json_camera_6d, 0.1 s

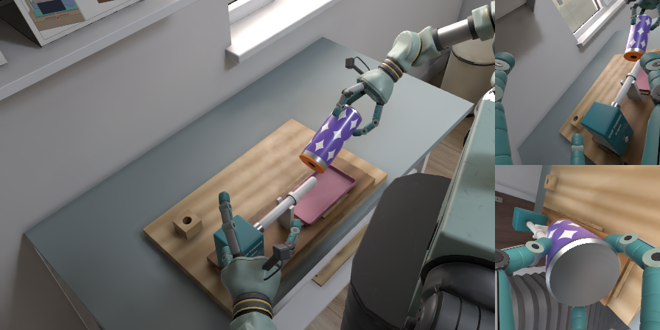R 243 -115 1217, -68 72 12, 55 40 74, 68, tips 0 -39 145, 38 20 146, -36 24 145. L 3 109 845, -3 -67 74, 100 -2 2, 142, tips 0 82 147, 71 -41 147, -71 -41 147. Base. Camera 989, -5 -69 -72
{"right": {"position": [0.243, -0.115, 1.217], "rotation": [-0.488, -0.566, 0.664, 0.546, 0.396, 0.739], "gripper": 0.068, "thumb": [0.000, -0.039, 0.145], "index": [0.038, 0.020, 0.146], "middle": [-0.036, 0.024, 0.145]}, "left": {"position": [0.003, 0.109, 0.845], "rotation": [-0.001, -0.741, -0.671, 1.000, -0.019, 0.019], "gripper": 0.142, "thumb": [0.000, 0.082, 0.147], "index": [0.071, -0.041, 0.147], "middle": [-0.071, -0.041, 0.147]}, "base": [0.000, 0.000, 0.000]}

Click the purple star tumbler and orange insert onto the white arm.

{"right": {"position": [0.263, -0.078, 1.216], "rotation": [-0.442, -0.466, 0.766, 0.488, 0.592, 0.642], "gripper": 0.053, "thumb": [0.000, -0.004, 0.131], "index": [-0.008, -0.005, 0.120], "middle": [0.009, -0.004, 0.119]}, "left": {"position": [0.003, 0.109, 0.845], "rotation": [-0.001, -0.741, -0.672, 1.000, -0.020, 0.020], "gripper": 0.142, "thumb": [0.000, 0.082, 0.147], "index": [0.071, -0.041, 0.147], "middle": [-0.071, -0.041, 0.147]}, "base": [0.000, 0.000, 0.000]}
